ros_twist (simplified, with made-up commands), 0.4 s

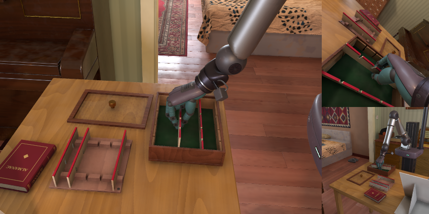R 475 -63 32, 3 -2 -100, 99 14 2, 0, tips 14 42 124, 23 51 125, 6 50 125, -10 43 56, -22 42 51. Camera 392 621 589, 16 -79 -59, -98 -21 1

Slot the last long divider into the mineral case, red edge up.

twist: {linear: {x: 0.001, y: 0.001, z: -0.008}, angular: {x: 0.03, y: -0.02, z: 0.01}}
gripper: {position: 0.000}
thumb: {thumb_x: 0.000, thumb_y: 0.000, thumb_z: 0.000}
index: {index_x: 0.000, index_y: 0.000, index_z: 0.000}
middle: {middle_x: 0.000, middle_y: 0.000, middle_z: 0.000}
ring: {ring_x: 0.000, ring_y: 0.000, ring_z: 0.000}
little: {little_x: 0.000, little_y: 0.000, little_z: 0.000}
